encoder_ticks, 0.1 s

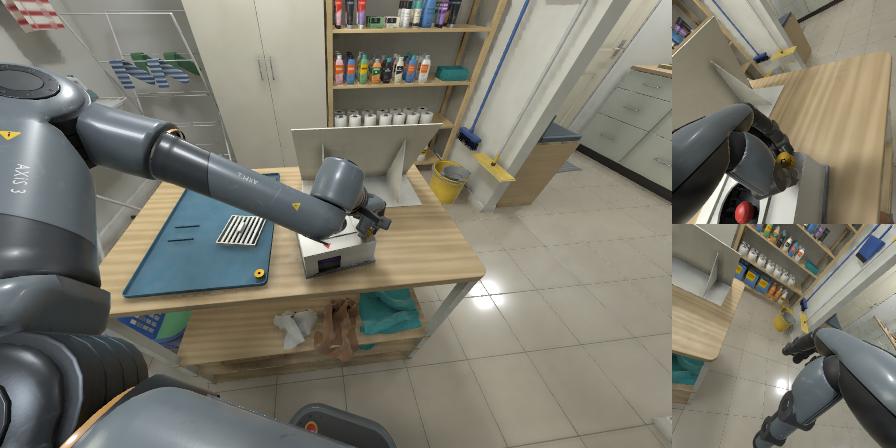R joints 7 81 52 103 -94 112 -172, 380 -418 372, 1 0 -100, 100 1 1, 96, tips 17 -13 122, 29 106 123, 6 107 125, -18 107 121. L joints 102 68 -105 133 53 -51 83, 508 39 107, -1 0 -100, -93 36 0, 15, tips 17 -30 123, 25 -62 124, 6 -62 124, -14 -42 57. Torso joints 594. Base. Head 15 45. Camera 128 21 511, 68 18 -71, 25 -97 0
2126,2969,2635,3225,977,3317,89,96,17,-13,122,29,106,123,6,107,125,-18,107,121,3206,2817,853,3567,2647,1466,2993,15,17,-30,123,25,-62,124,6,-62,124,-14,-42,57,594,0,0,2048,2214,2563

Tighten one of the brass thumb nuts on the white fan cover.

2126,2969,2635,3224,976,3317,88,96,17,-13,122,29,106,124,6,107,125,-18,107,121,3243,2850,815,3537,2790,1656,2649,0,19,-52,116,24,-50,120,6,-54,120,-13,-43,56,594,0,0,2048,2214,2563
